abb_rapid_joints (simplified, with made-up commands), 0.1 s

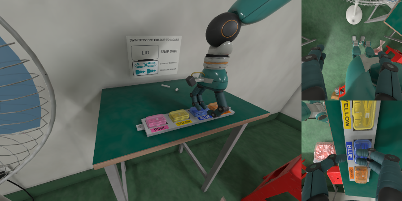R joints 74 105 -100 130 84 -54 67, 250 -403 27, -9 4 -99, 89 -45 -10, 20, tips 0 -20 129, 12 18 130, -12 18 130. L joints 151 79 -109 138 -50 75 -15, 259 170 317, 0 0 -100, 0 -100 0, 126, tips 0 75 145, 12 -74 147, -12 -74 147. Torso joints 475. Base. Head -45 31. Camera 171 -64 250, 61 -61 -51, -71 -71 0
T_ROB_R: MoveAbsJ [73.8,104.8,-100.0,129.8,84.2,-53.8,67.1], v10, fine, tool0;
T_ROB_R: g_MoveTo 20.4;
T_ROB_R: Set_thumb [0.0,-19.8,129.1];
T_ROB_R: Set_index [11.5,17.7,129.8];
T_ROB_R: Set_middle [-11.5,17.7,130.0];
T_ROB_L: MoveAbsJ [151.4,79.0,-109.1,137.6,-49.9,75.3,-15.1], v10, fine, tool0;
T_ROB_L: g_MoveTo 126.1;
T_ROB_L: Set_thumb [0.0,75.1,145.4];
T_ROB_L: Set_index [11.5,-74.1,146.5];
T_ROB_L: Set_middle [-11.5,-74.1,146.5];
Set_torso [474.7];
Set_base [0.0,0.0,0.0];
Set_head [-45.0,30.9];

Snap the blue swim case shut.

T_ROB_R: MoveAbsJ [73.3,104.5,-100.2,129.6,83.7,-53.3,67.3], v20, fine, tool0;
T_ROB_R: g_MoveTo 21.1;
T_ROB_R: Set_thumb [0.0,-19.8,128.8];
T_ROB_R: Set_index [11.5,18.7,130.2];
T_ROB_R: Set_middle [-11.5,18.1,130.2];
T_ROB_L: MoveAbsJ [151.4,79.0,-109.1,137.6,-49.8,75.4,-15.1], v10, fine, tool0;
Set_base [-0.1,0.0,0.0];
